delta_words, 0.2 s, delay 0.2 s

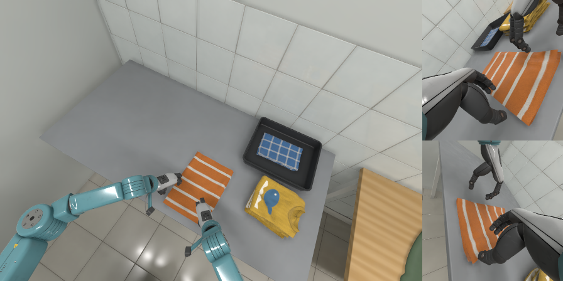R 23 828 101, -1 100 4, -21 -4 98, 55, tips 15 12 124, 21 82 125, 4 82 125. L -112 834 215, 0 100 0, -79 0 -62, 55, tips 15 -12 124, 21 -81 125, 4 -82 125. Base. Camera 1692, 6 88 47, 100 -7 0

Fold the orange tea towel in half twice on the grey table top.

R right 21 down 13 away 23 tipnear 1 cw 14 open 1t500500500i500500500m500500500 L right 12 down 10 away 4 ccw 7 open 1t500500500i500500500m500500500 B500500500
